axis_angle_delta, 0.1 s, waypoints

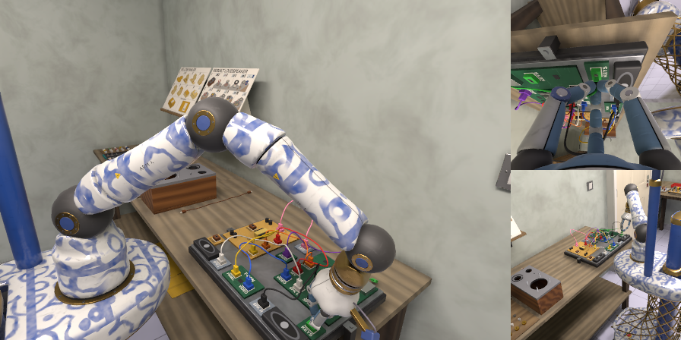R 420 -339 99, 9 40 -91, -81 57 16, 2, tips 0 -9 147, 9 5 147, -6 3 146. Base. Camera 17 -637 588, 57 75 -33, 80 -60 2

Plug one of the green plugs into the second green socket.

position: 0.0 -0.1 -0.1; gripper: 0.0; thumb: 0.0 0.2 -0.1; index: -0.2 -0.2 -0.1; middle: 0.1 -0.1 -0.1
base: 0.0 0.0 0.0
